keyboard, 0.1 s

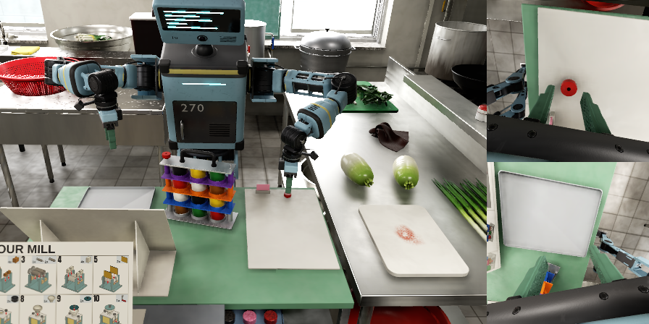R -436 625 1287, -1 100 0, -42 -1 91, 66. L 195 830 1350, -1 100 1, -11 1 -99, 42. Base. Camera 1733, 1 47 88, 100 -3 0

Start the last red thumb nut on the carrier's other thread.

-
